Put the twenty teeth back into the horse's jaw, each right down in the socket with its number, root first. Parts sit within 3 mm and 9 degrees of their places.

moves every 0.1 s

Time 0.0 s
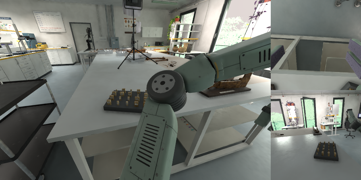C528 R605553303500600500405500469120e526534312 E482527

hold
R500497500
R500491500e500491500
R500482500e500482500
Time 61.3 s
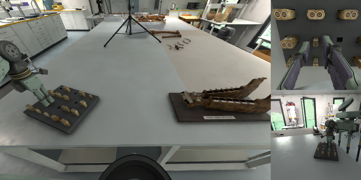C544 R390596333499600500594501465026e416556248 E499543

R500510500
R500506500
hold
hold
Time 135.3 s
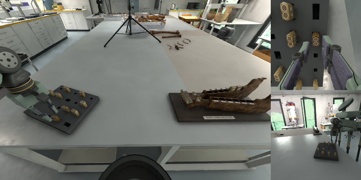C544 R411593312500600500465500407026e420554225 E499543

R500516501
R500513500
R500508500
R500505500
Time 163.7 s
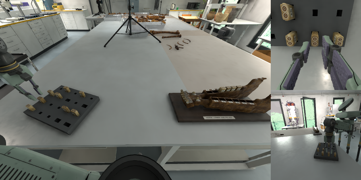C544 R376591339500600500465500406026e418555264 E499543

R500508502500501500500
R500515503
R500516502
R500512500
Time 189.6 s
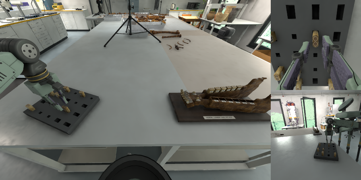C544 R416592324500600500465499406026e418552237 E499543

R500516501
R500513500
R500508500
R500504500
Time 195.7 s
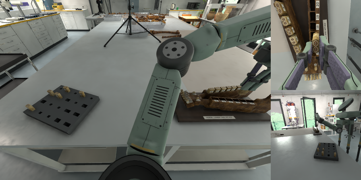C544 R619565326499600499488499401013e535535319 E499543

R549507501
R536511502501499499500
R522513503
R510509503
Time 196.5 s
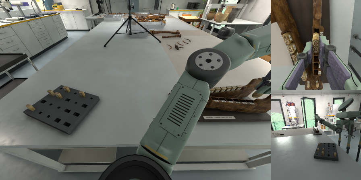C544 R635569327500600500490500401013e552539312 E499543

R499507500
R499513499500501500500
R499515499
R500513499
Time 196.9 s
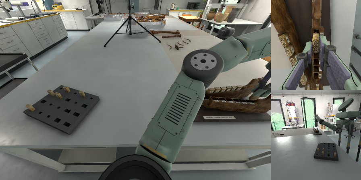C544 R635574326500600500489500401013e550541314 E499543

R500511499
R500510500
R500513500
R500516500
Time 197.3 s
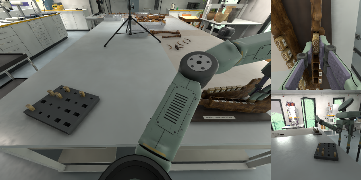C544 R635579326500600500489500401013e549543316 E499543

R500516500
R500513500
R500508500
R500504500
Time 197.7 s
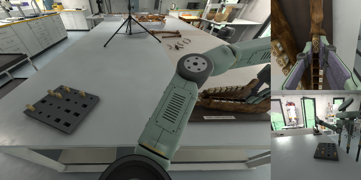C544 R635584326500600500489500401013e548545318 E499543

hold
hold
R500501500500500500513
hold
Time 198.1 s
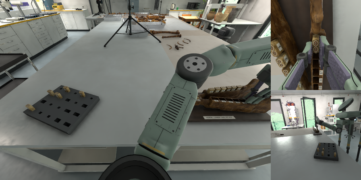C544 R635584326500600500489500401015e548545318 E499543

hold
hold
hold
hold
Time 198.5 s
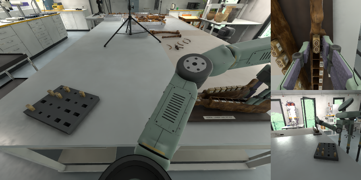C544 R635584326500600500489500401026e548546318 E499543

R500498500
R500488500
R498478500
R489476501
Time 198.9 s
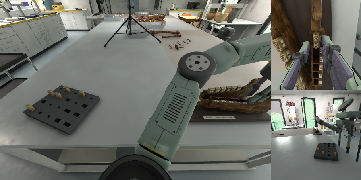C544 R634579326500600500489500401026e548544317 E499543

R476482503
R462488506500501500500
R451492507499502500500
R444497507499502500500
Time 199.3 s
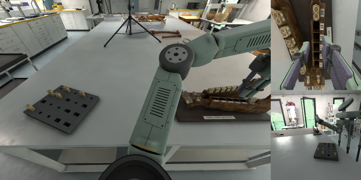C544 R618574329501600500487500401026e535540322 E499543

R442499507499502500500
R441500506500502501500
R441501506500502501500
R442501507499502501500
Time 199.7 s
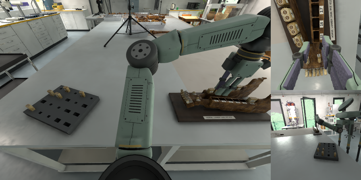C544 R594574331501600501484501401026e510539327 E499543

R442501508499502501500
R441502507499502501500
R442502506499502501500
R441502507499502501500
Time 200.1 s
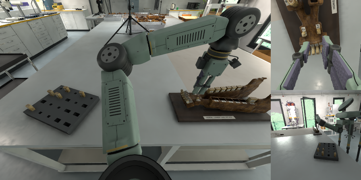C544 R571575334501600500481500402026e487541327 E499543

R441502507499502501500
R441503507499502501500
R441503507500502501500
R442503507500502500500e449503475
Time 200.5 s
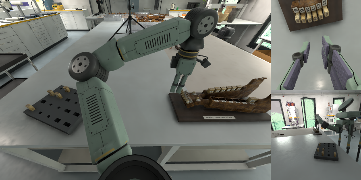C544 R546576337500600500479500402026e466546322 E499543

R442503507500502501500e451502471
R443503507499502501500e455500468
R442504507499502501500e457501465
R441504507500502501500e459497460
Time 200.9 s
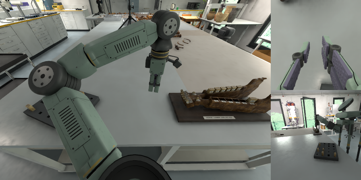C544 R523578339500600500476500403026e446547308 E499543

R443504506500502500500e464499460
R444504507500502500500e469504463
R442505507500502501500e472500460
R442505507500502501500e476503464
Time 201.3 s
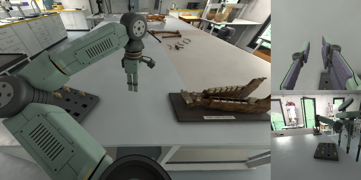C544 R499579342500600500473500404026e432547292 E499543

R442504507500502501500e479500463
R442505507e483500464
R442506507500502501500e485501467
R444506506e490497470
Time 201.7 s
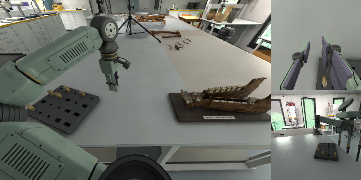C544 R476582345500600500470500405026e425548278 E499543

R442505507500502501500e491499473
R442505507500502500500e492505479
R443505507500502500500e492509484
R442506507500502501500e496499483
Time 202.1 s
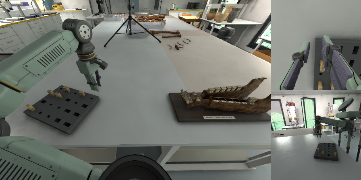C544 R452584348501600500468500405026e421550268 E499543

R443507507500502501500e498496485
R446508506500502501500
R450511506
R463515505501501501500
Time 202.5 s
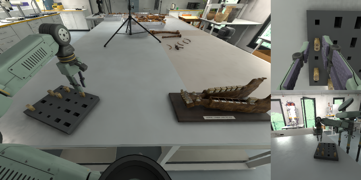C544 R430587350500600499466499406026e420550264 E499543

R477516504
R490510502
R497504501
hold
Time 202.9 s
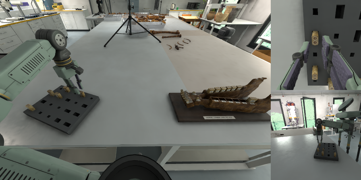C544 R426591351500600500465500406026e419553263 E499543

hold
hold
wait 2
R500499500
hold
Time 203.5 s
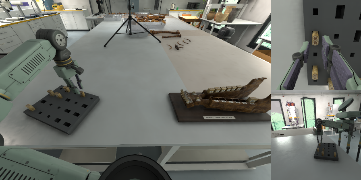C544 R426591351500600500465500406026e419553263 E499543

hold
hold
R501508501
R501515501499500499500
R501517501
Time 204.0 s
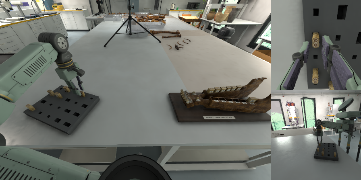C544 R426595351500600499465499406026e418555264 E499543

R500513500
R501508500
R500505500
R500502500
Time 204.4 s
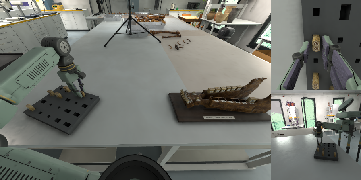C544 R426598351500600499465499406026e418556264 E499543

hold
R500500500501500500484
hold
hold
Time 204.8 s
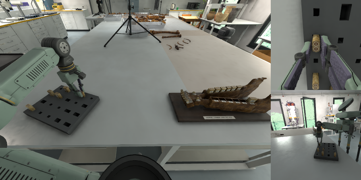C544 R426598351500600500465500406016e418557263 E499543

hold
hold
hold
R500499500500500500494
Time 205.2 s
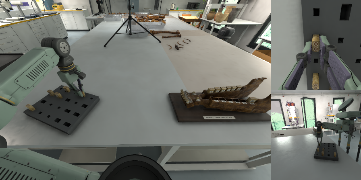C544 R426598351500600500465500406014e418557263 E499543

R500493500
R500485500
R500476500
R501470500499501500504
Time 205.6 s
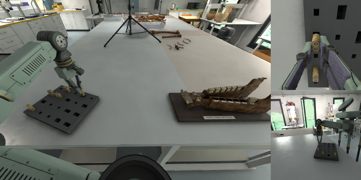C544 R426591351501600500465500406014e418554264 E499543

R500470500
R501474500
R500485500
hold
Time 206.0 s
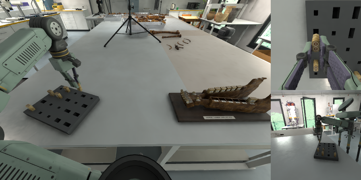C544 R426582351500600499464499407014e420549266 E499543

hold
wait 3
R500500499
hold
hold
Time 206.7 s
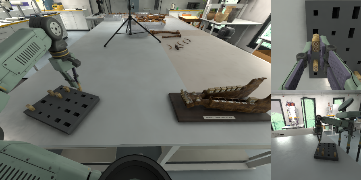C544 R426582351500600499464499407014e420549265 E499543

hold
R513498499500499500500
R528494497
R543490495500499500500
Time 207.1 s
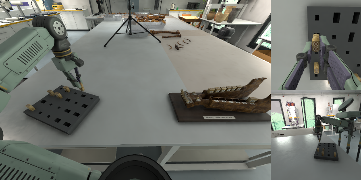C544 R432581350500600499465500406014e421548265 E499543

R551488494500498500500
R556488493500498500500
R558489493500498500500
R558489494500498499500e510483509
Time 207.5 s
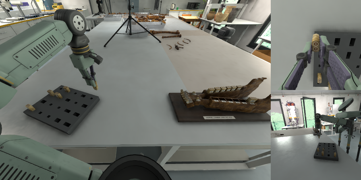C544 R453577348499600500468500405014e423543267 E499543

R559489494500498499500e512483513
R558489493500498499500e509495522
R557490493499498499500e510498525
R558491494499498499500
